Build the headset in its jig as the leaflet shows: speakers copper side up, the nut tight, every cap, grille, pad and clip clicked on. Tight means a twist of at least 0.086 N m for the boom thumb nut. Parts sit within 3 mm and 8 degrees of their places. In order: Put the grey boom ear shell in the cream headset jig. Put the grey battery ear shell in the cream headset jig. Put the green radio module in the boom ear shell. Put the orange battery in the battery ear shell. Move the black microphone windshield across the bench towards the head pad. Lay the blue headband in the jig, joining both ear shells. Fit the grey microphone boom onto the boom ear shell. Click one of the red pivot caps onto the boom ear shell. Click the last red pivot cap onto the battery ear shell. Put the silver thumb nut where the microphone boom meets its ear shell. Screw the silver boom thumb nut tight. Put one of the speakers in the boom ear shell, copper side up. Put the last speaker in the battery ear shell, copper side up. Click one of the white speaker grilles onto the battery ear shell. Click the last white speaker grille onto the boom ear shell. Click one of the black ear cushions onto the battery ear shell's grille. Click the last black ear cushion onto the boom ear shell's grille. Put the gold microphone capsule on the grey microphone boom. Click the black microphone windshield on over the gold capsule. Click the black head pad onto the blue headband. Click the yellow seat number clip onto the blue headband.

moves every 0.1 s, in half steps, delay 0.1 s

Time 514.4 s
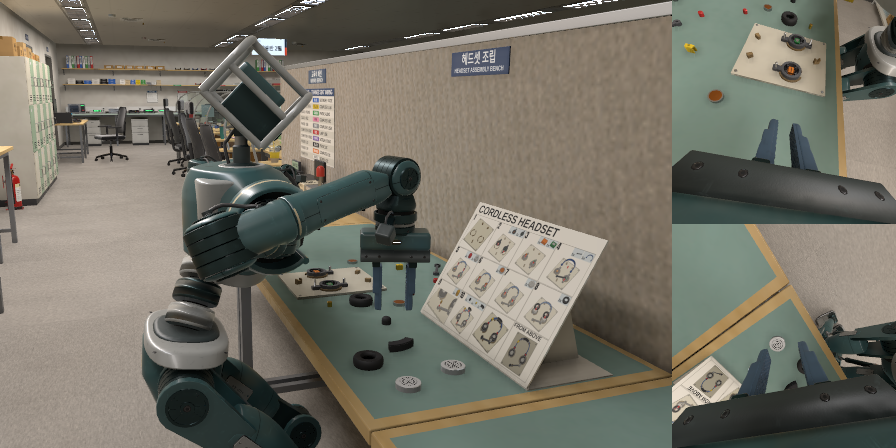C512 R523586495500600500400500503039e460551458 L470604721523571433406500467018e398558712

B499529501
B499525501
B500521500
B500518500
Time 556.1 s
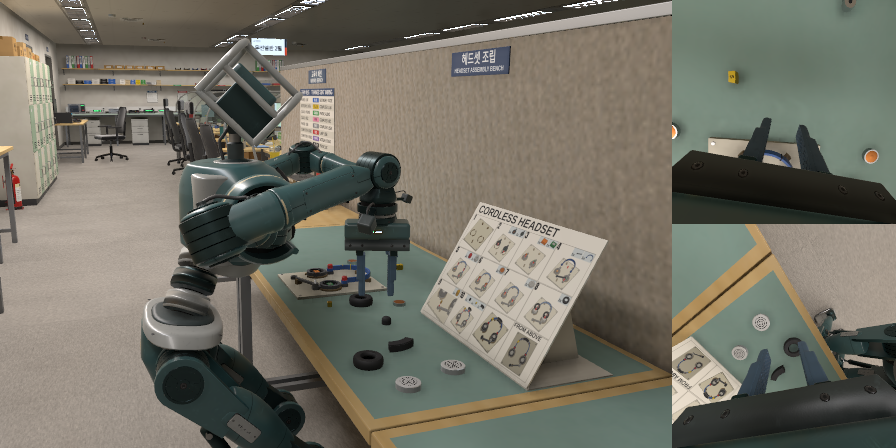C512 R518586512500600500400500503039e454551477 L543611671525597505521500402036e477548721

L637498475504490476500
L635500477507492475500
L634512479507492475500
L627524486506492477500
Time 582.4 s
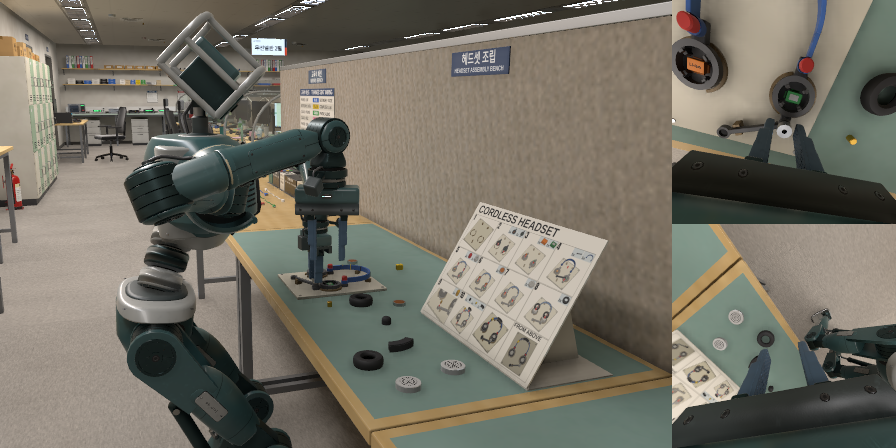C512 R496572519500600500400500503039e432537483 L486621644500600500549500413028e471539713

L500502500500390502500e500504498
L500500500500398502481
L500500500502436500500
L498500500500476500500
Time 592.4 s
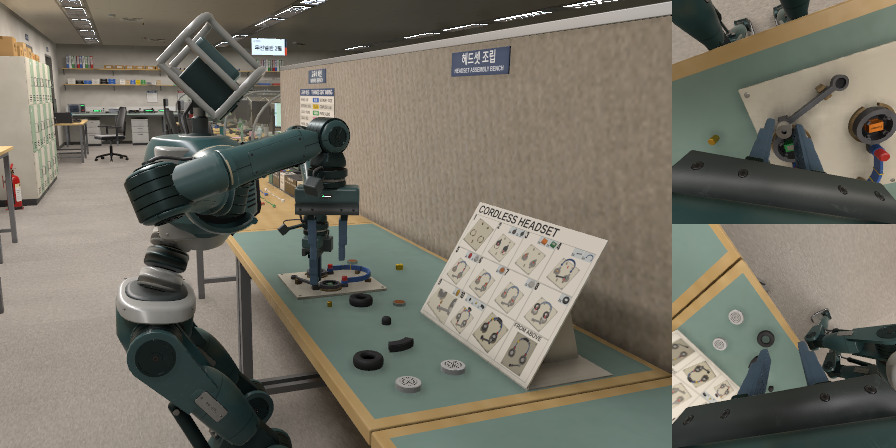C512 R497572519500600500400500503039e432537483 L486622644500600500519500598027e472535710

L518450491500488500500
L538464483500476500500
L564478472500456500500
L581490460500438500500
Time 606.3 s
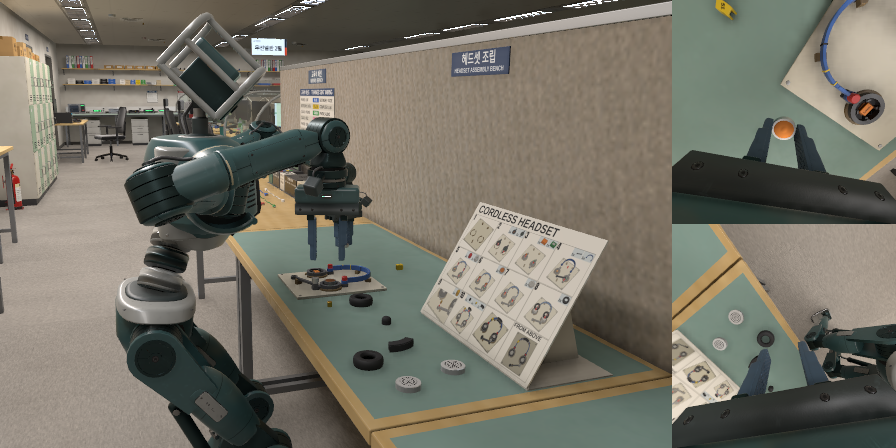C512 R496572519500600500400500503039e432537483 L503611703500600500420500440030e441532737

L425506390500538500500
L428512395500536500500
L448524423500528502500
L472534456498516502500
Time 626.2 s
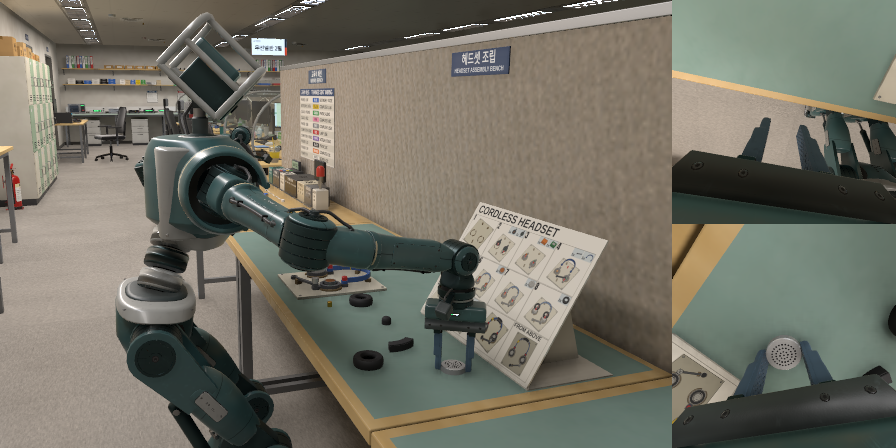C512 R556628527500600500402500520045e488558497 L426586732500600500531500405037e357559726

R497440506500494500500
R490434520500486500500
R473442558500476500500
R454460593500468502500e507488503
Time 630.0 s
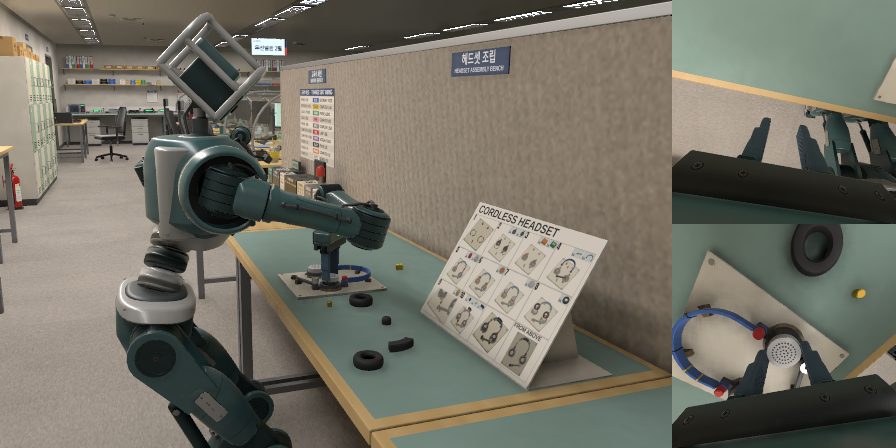C512 R495619647500600500463500407045e517569575 L426586732500600500531500405037e357559726

R500512500
R500510500
hold
hold
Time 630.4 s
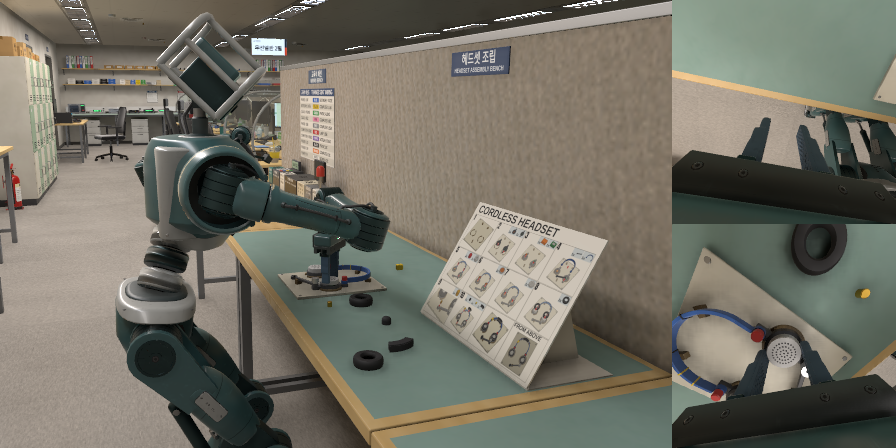C512 R495621647500600500463500407045e516570574 L426586732500600500531500405037e357559726

R500508500
R500512500
R500518500
R500522500
R500524500
R500520498
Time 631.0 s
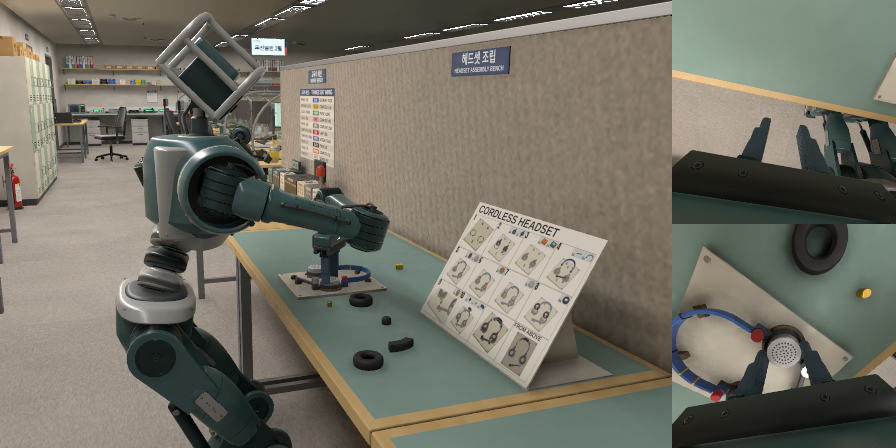C512 R495621647500600500463501407045e516570575 L426586732500600500531500405037e357558726

R500514498
R500508498
R500500500
R500494500
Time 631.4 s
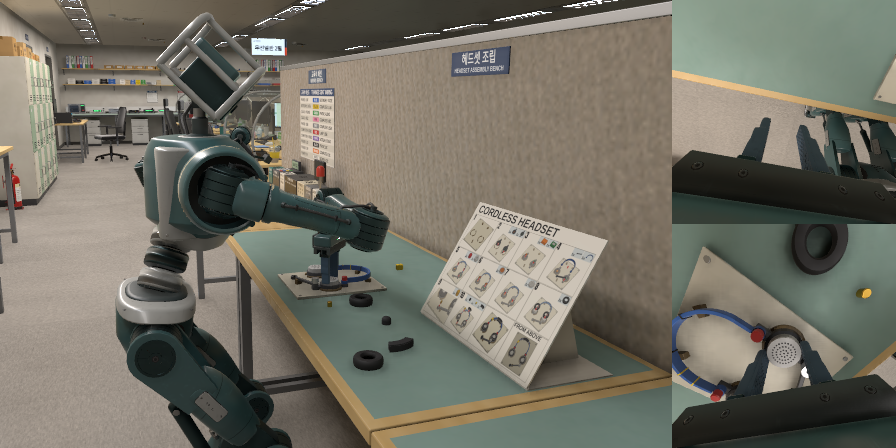C512 R495621647500600500463500407045e516570574 L426586732500600500531500405037e357559726

R500492500
hold
hold
hold
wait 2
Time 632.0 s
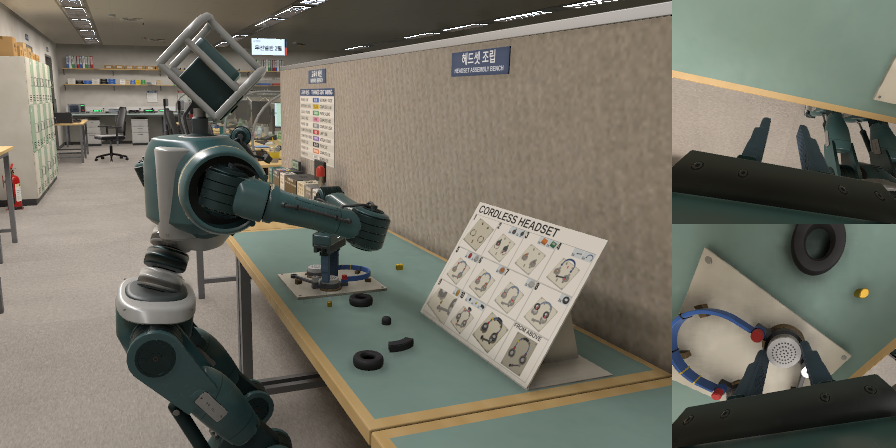C512 R495620647500600500463500407045e516570575 L426586732500600500531500405037e357559726

hold
R502504500
R500506500500500500512
R500506498
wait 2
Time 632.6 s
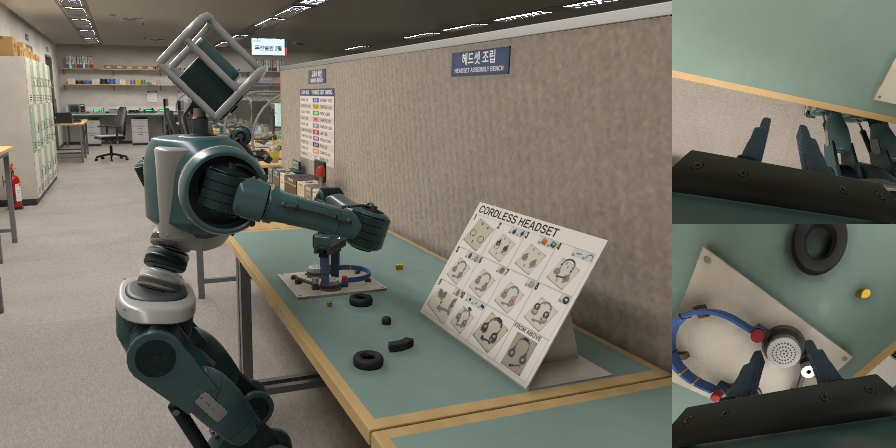C512 R495621647500600500463500407057e516570575 L426586732500600500531500405037e357559726

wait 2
R500476500
R501454496500500500519
R504452478500504500500
R507464451500514500500
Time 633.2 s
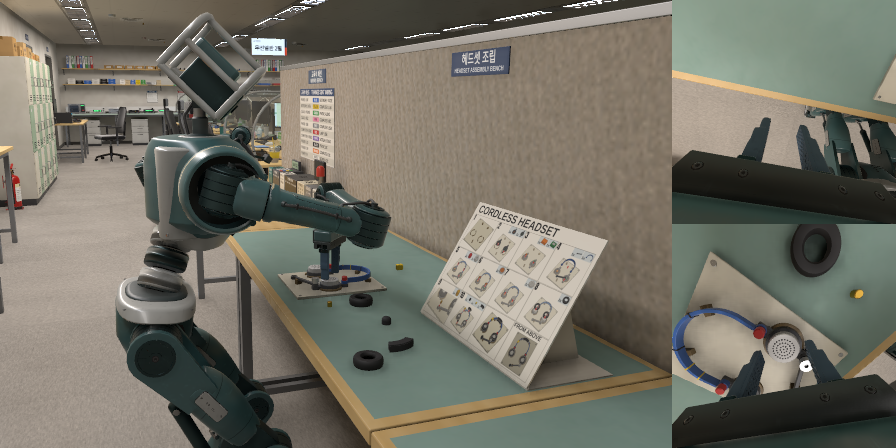C512 R495616647500600500463500407057e517568574 L426586732500600500531500405037e357559726

R514478417500526500500
R519490390500538500500
R519498377500542500500
R520500375498544502500
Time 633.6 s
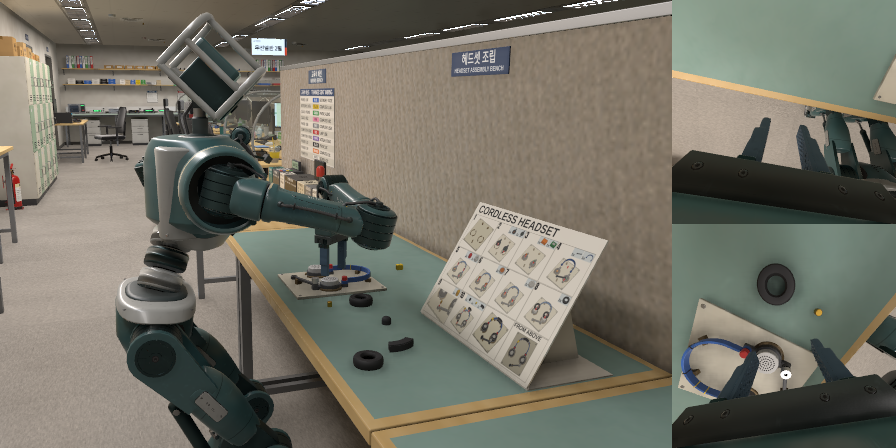C512 R498611631500600501447501415076e519566558 L426586732500600500531500405037e357559726

R520502374498544502500
R520502374500544500500
R520500375500544500500
R520500375498544502500
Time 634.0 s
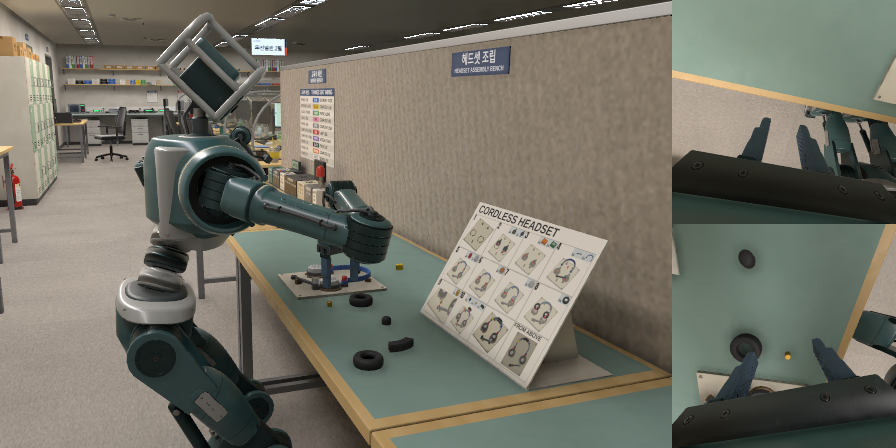C512 R503611604500600501423501437076e513565529 L426586732500600500531500405037e357559726

R519500377498542502500
R520500375498544500500
R520500375498544500500
R520500375500542500500
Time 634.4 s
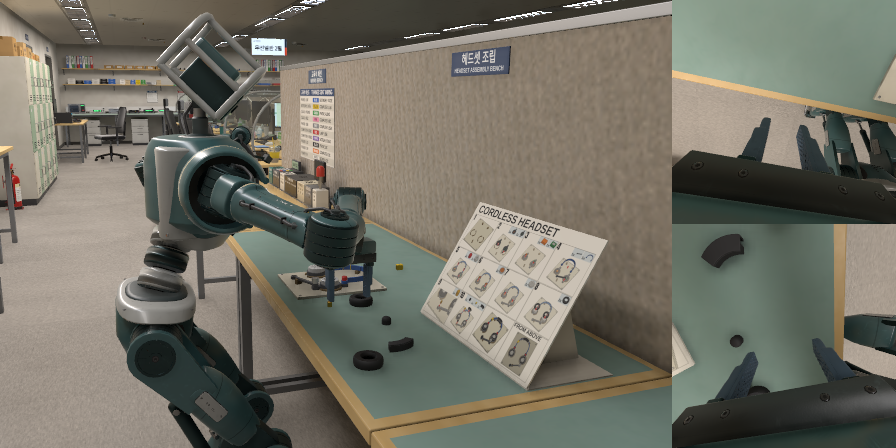C512 R508611577500600500406500465076e495558502 L426586732500600500531500405037e357559726

R522500376500542500500
R520502375498544500500
R521508378498544500500
R520514386500542500500
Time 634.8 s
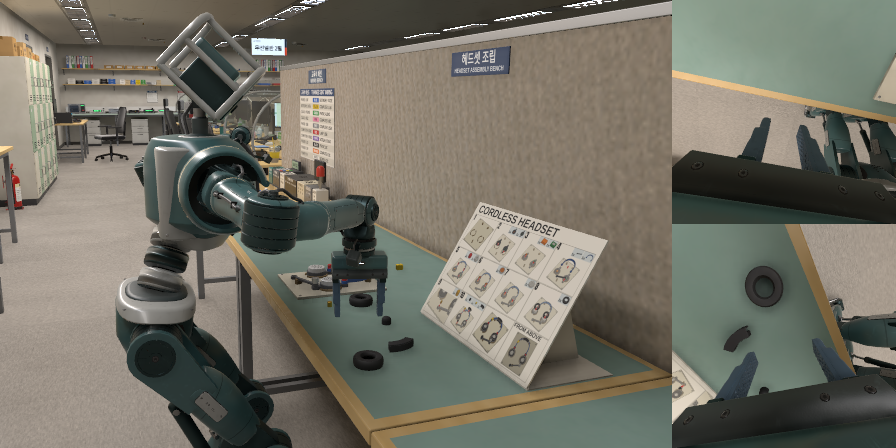C512 R512611550500600500400500497076e471548487 L426586732500600500531500405037e357559726

R513528419500530500500
R506538458498516500500
R503536484498508500500
R501524496
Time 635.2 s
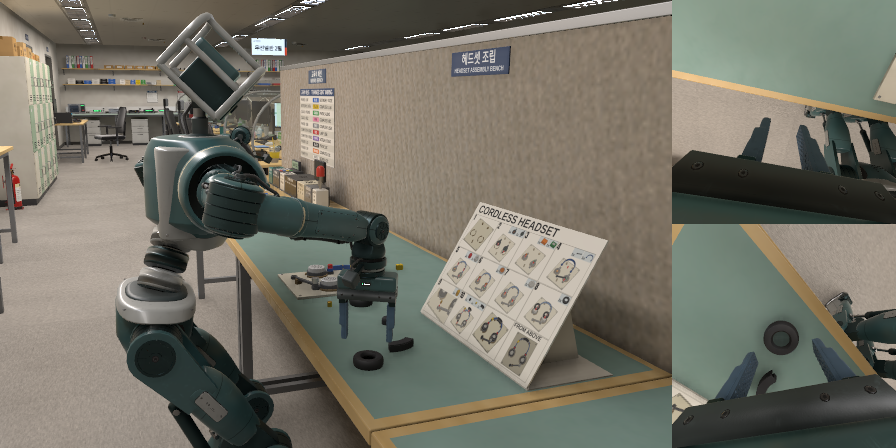C512 R515617533500600500402500519076e461542484 L426586732500600500531500405037e357559726

R500514500
R500508500
hold
hold
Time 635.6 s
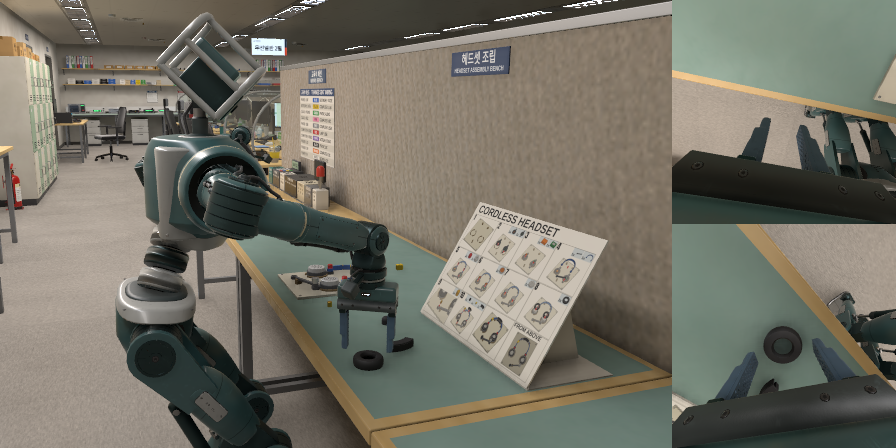C512 R515621532500600500402500521076e461542484 L426586732500600500531500405037e357559726

hold
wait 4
R502512502
R502526502
R502530500
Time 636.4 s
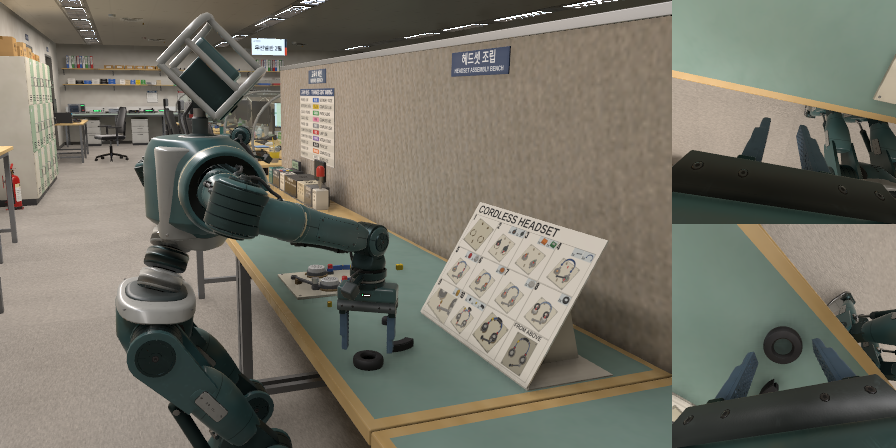C512 R515622532500600500402500521076e462543484 L426586732500600500531500405037e357559726

R502524500
R502516500
R502512500
hold
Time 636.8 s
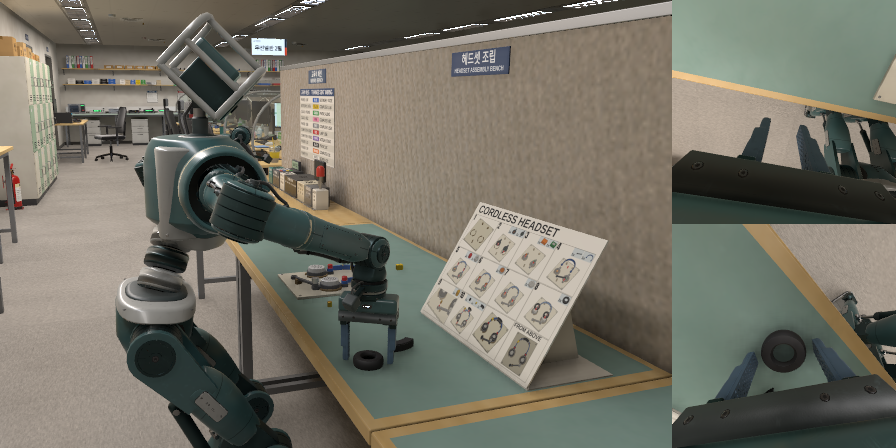C512 R516627533500600500402500521076e464544485 L426586732500600500531500405037e357559726

hold
R500500500500500500464
hold
hold
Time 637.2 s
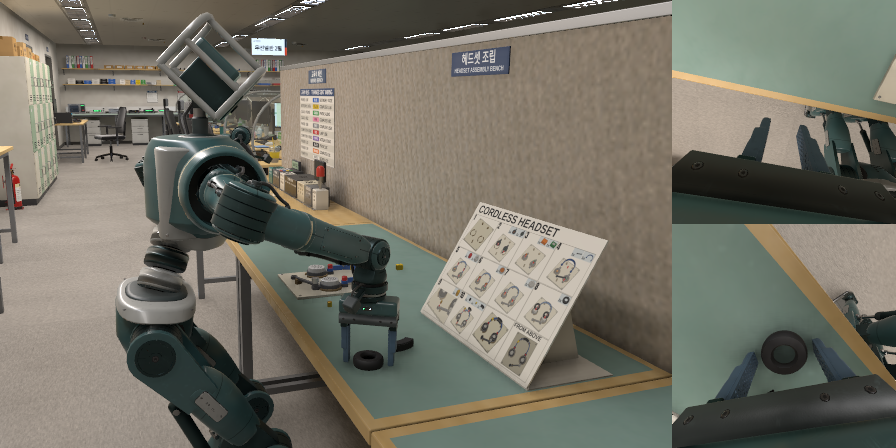C512 R516628533500600500402500521074e465544485 L426586732500600500531500405037e357559726

hold
hold
hold
hold
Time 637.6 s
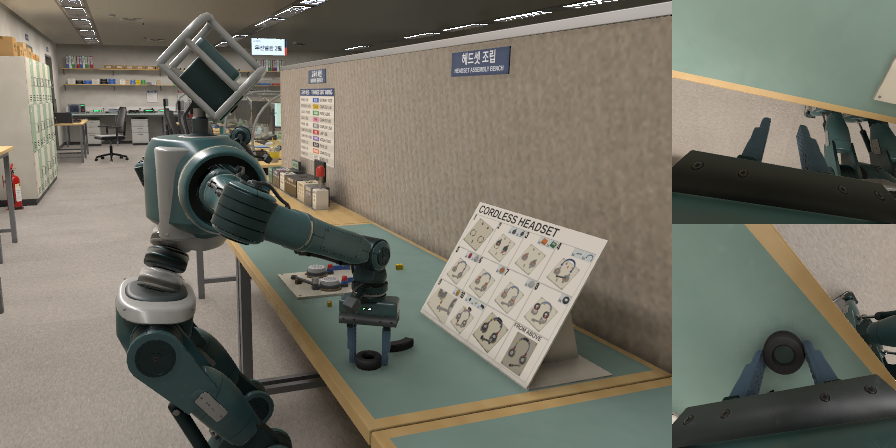C512 R516628533500600500402500521050e465544485 L426586732500600500531500405037e357559726

hold
hold
R500482500
R498460502500498500490
R497442507500494500500
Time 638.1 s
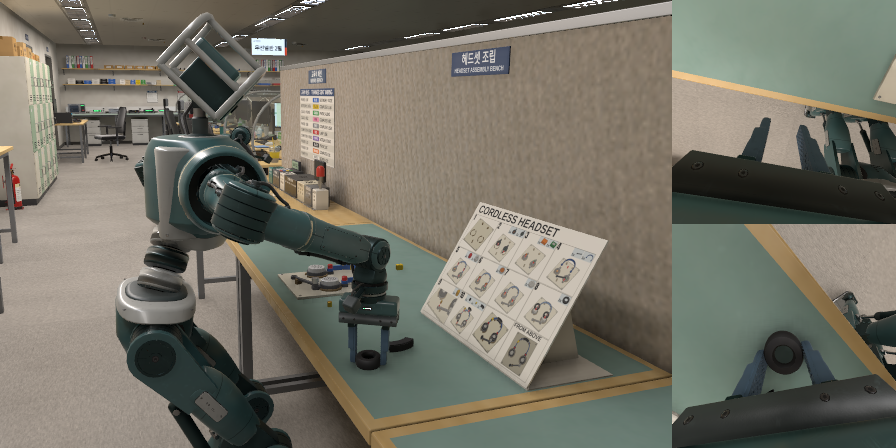C512 R516626533500600500402500521048e464544485 L426586732500600500531500405037e357559726

R496436522500490500500e494502499
R488444561500480502500e522518504
R481460600500470502500
R477480622500464500500
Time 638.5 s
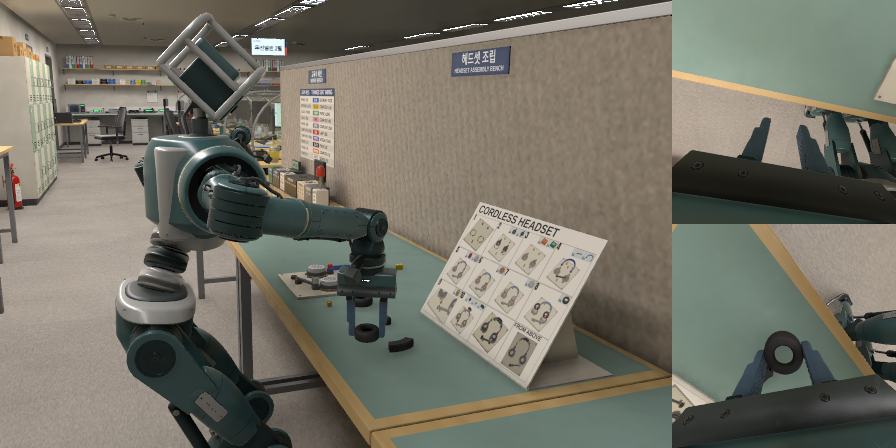C512 R515614539500600500401500512048e464544485 L426586732500600500531500405037e357559726

R474494627500464500500
R474502627500466500500
R476502628502466500500e613546579
R473500629502464500500e612546599
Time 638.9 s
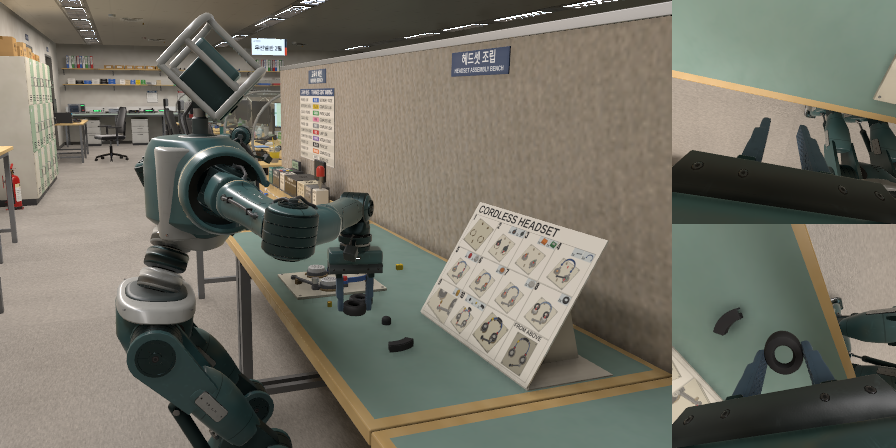C512 R509611565500600499401500486048e485555494 L426586732500600500531500405037e357559726

R474500627500464500500e605542614
R474502627502466502500
R476500628502464500500
R474500627500464500500
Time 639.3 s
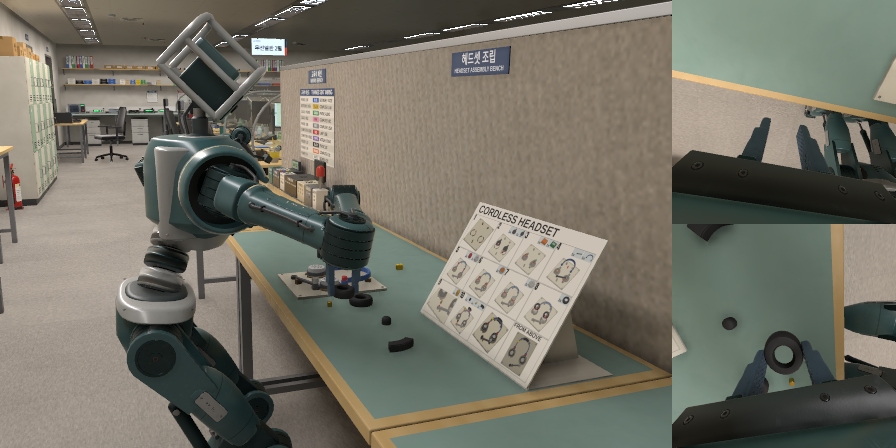C512 R503611593500600500408500461048e507564518 L426586732500600500531500405037e357558726

R473500629500464500500
R473500629502466500500
R474500627502466500500
R474500627502464500500
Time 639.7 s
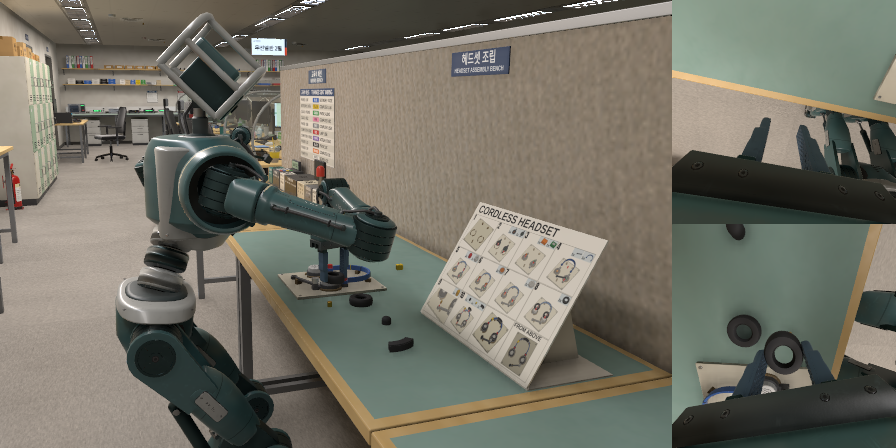C512 R497611620500600499422499438048e518568549 L426586732500600500531500405037e357558726

R476500628502464500500
R476500628502466500500
R473500629502464500500
R476500628504464499500
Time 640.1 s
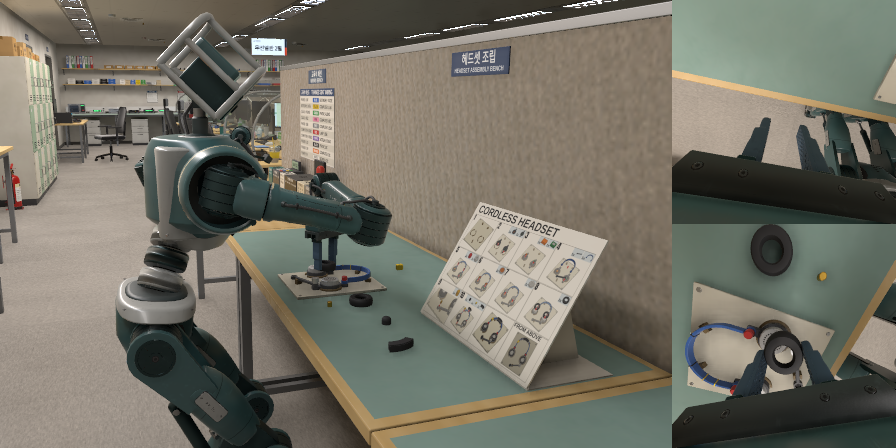C512 R491611648500600499441499420048e517567578 L426586732500600500531500405037e357558726

R476502624504466499500
R482504596502476500500
R488508565502486500500
R496514534
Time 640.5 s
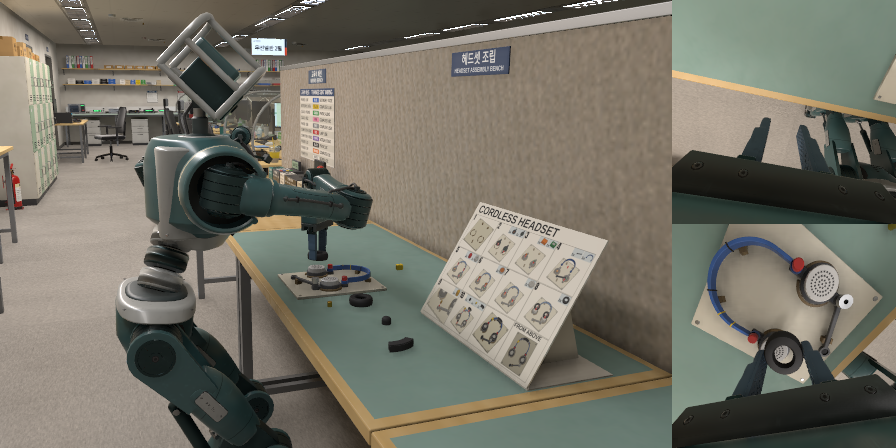C512 R486612673500600499461499408048e507563601 L426586732500600500531500405037e357558726

R500518510
R502514500
R502508500
hold
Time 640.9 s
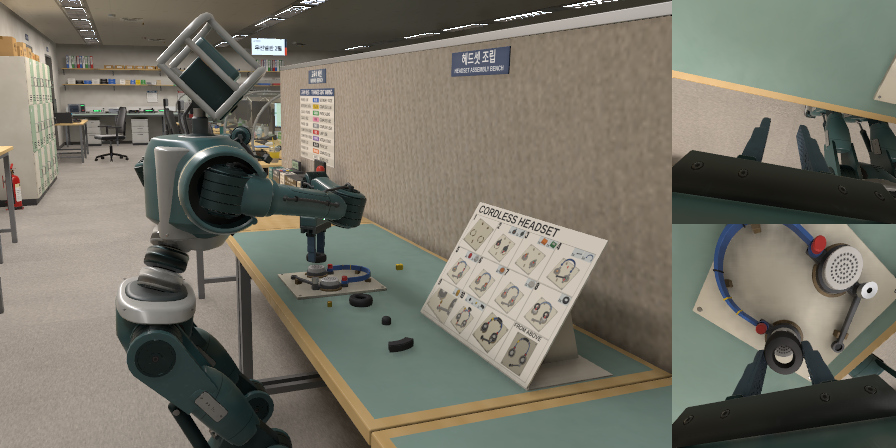C512 R485615677500600500463500407048e505564604 L426586732500600500531500405037e357558726

hold
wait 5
R500506498
R500512498
R498516498
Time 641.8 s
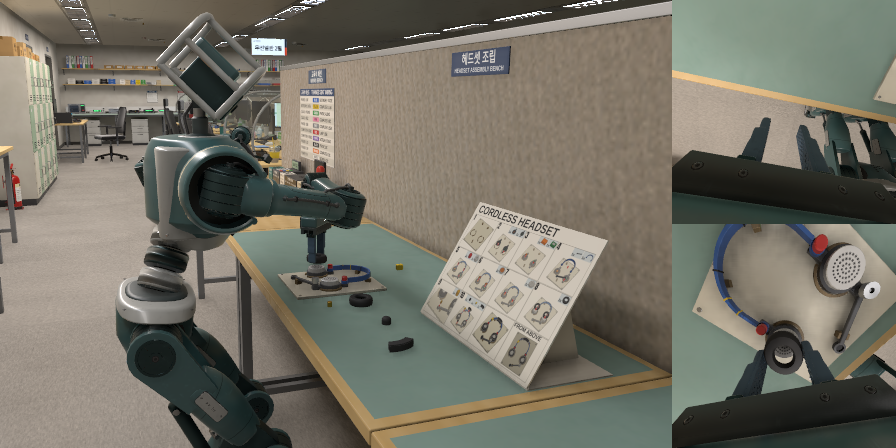C512 R485615677500600500463500407048e505564604 L426586732500600500531500405037e357558726

R500514498500500500490
R500510500
R500506500
hold
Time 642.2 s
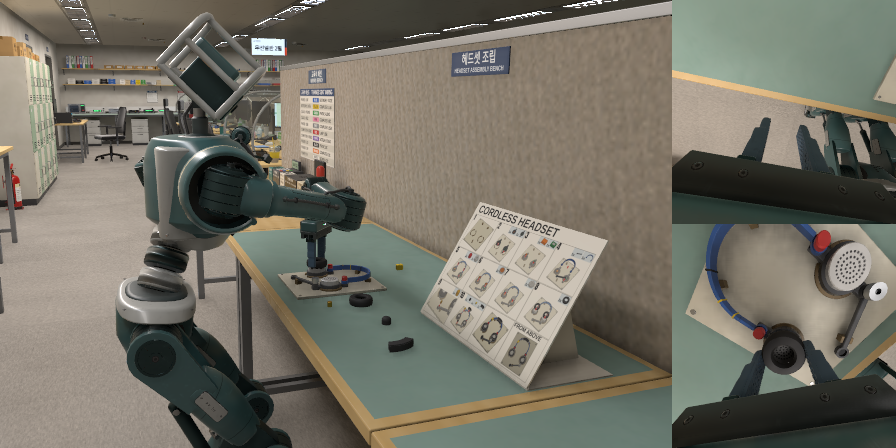C512 R485618677500600500463500407054e505566603 L426586732500600500531500405037e357558726

hold
hold
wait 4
R500506500
R500512500
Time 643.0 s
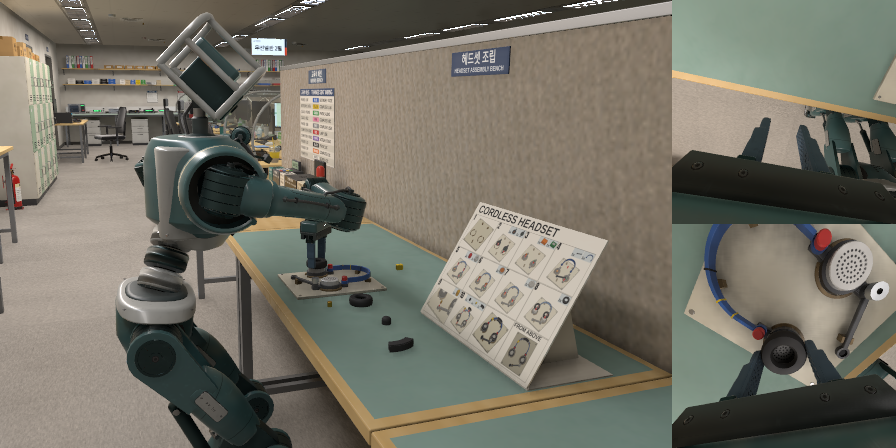C512 R485619676500600500463500407057e505566603 L426586732500600500531500405037e357558726

R500514500
R500514500
R500508500
hold
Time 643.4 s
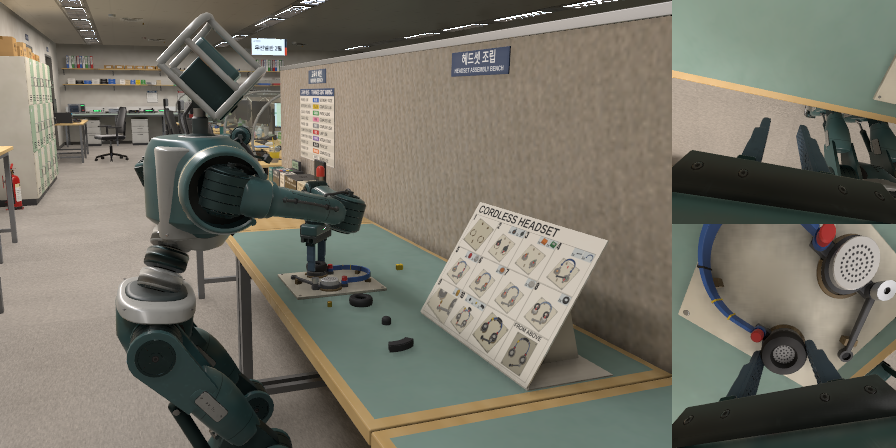C512 R485621677500600500463500407057e505567603 L426586732500600500531500405037e357558726

hold
R500506500
R500512500
R500516500
R500520500
R500524500
